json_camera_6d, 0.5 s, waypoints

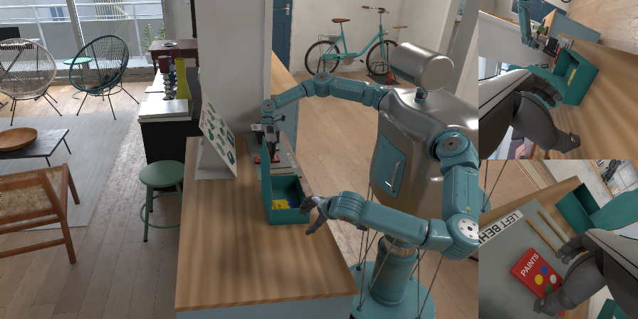R 141 -27 1697, -12 87 49, 10 50 -86, 76, tips 15 1 124, 21 92 126, 4 92 125. L 213 194 1117, -43 69 58, 1 65 -76, 62, tips 15 -8 124, 21 -85 125, 4 -86 125. Base. Camera 1737, -2 -86 -50
{"right": {"position": [0.141, -0.027, 1.697], "rotation": [0.987, 0.051, 0.149, 0.104, 0.498, -0.861], "gripper": 0.076, "thumb": [0.015, 0.001, 0.124], "index": [0.021, 0.092, 0.126], "middle": [0.004, 0.092, 0.125]}, "left": {"position": [0.213, 0.194, 1.117], "rotation": [0.901, 0.323, 0.291, 0.013, 0.649, -0.761], "gripper": 0.062, "thumb": [0.015, -0.008, 0.124], "index": [0.021, -0.085, 0.125], "middle": [0.004, -0.086, 0.125]}, "base": [0.000, 0.000, 0.000]}

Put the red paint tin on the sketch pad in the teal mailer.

{"right": {"position": [0.141, -0.005, 1.709], "rotation": [0.988, 0.053, 0.146, 0.100, 0.499, -0.861], "gripper": 0.076, "thumb": [0.015, 0.002, 0.125], "index": [0.021, 0.093, 0.126], "middle": [0.004, 0.092, 0.125]}, "left": {"position": [0.213, 0.194, 1.117], "rotation": [0.901, 0.323, 0.291, 0.013, 0.649, -0.761], "gripper": 0.063, "thumb": [0.015, -0.008, 0.124], "index": [0.022, -0.085, 0.125], "middle": [0.004, -0.086, 0.125]}, "base": [0.000, 0.000, 0.000]}
